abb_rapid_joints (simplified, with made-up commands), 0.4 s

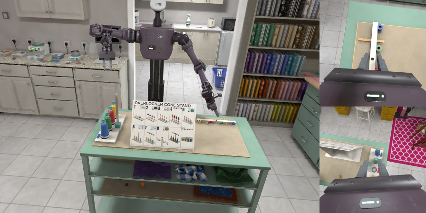R joints 112 65 -98 101 -67 -2 -68, 605 -294 1274, 56 14 -82, 26 -97 1, 30. L joints 0 35 -1 78 -14 -77 -76, 441 544 887, 0 53 -85, 100 0 0, 26. Torso joints 901. Base. Camera 2135 145 1808, -89 -4 -46, -6 100 4
T_ROB_R: MoveAbsJ [112.3,64.9,-98.4,100.8,-67.0,-2.0,-68.1], v10, fine, tool0;
T_ROB_R: g_MoveTo 30.2;
T_ROB_L: MoveAbsJ [0.2,35.0,-0.9,78.1,-13.7,-77.4,-75.7], v10, fine, tool0;
T_ROB_L: g_MoveTo 26.1;
Set_torso [901.2];
Set_base [0.0,0.0,0.0];

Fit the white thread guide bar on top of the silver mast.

T_ROB_R: MoveAbsJ [112.3,64.8,-98.4,100.7,-67.0,-2.0,-68.1], v20, fine, tool0;
T_ROB_L: MoveAbsJ [0.6,35.1,-1.9,76.8,-13.3,-76.4,-75.4], v20, fine, tool0;
T_ROB_L: g_MoveTo 39.1;
